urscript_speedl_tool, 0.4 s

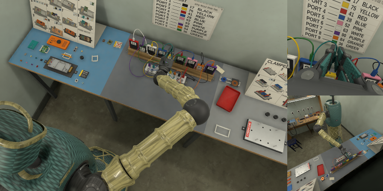R 192 1236 830, 36 1 93, 93 0 -36, 8. Base. Camera 2242, 0 93 38, 100 0 0

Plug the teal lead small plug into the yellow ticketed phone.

speedl(in_tool([-0.019, -0.001, 0.002, 0.00, 0.03, 0.01]), a=5)
rq_move(255)
set_base([0.000, 0.000, 0.000])
